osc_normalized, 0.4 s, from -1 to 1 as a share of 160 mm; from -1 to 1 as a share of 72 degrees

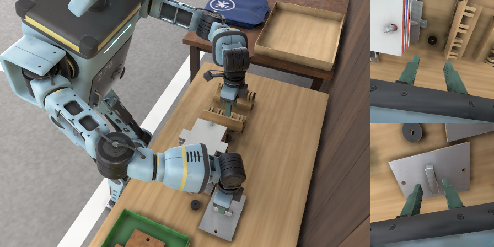R 636 -265 67, -1 -1 -100, 1 100 -1, 39. L 550 32 191, 2 0 -100, 4 100 0, 46. Base. Camera 714 -720 1005, -27 59 -77, 92 39 -2

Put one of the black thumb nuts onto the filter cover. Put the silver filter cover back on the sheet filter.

[0.000, 0.000, 0.000, 0.000, 0.000, 0.000, 0.29, 0.008, 0.007, -0.616, 0.004, 0.005, 0.016, 0.16, 0.000, 0.000, 0.000]
